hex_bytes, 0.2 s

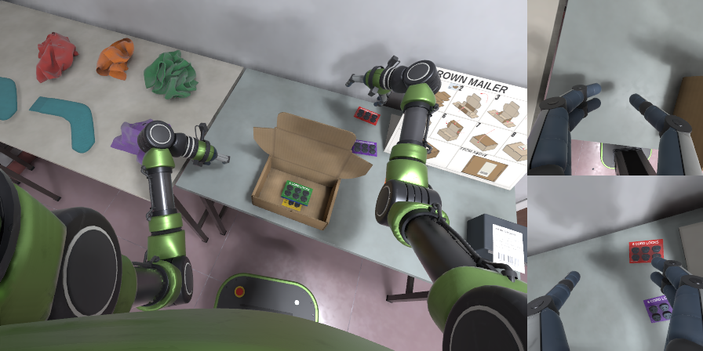R 343 649 659, 0 87 49, 87 24 -43, 100, tips 0 -59 145, 12 58 147, -12 58 146. L -158 728 436, 20 93 31, 97 -14 -21, 39, tips 0 29 145, 12 -28 147, -12 -27 146. Base. Camera 1574, 0 89 46, 100 0 0

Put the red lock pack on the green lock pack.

81297B9EA66F89672B346800800800800800800800800800800800800800800800AFF800800800800800800800800800800800800
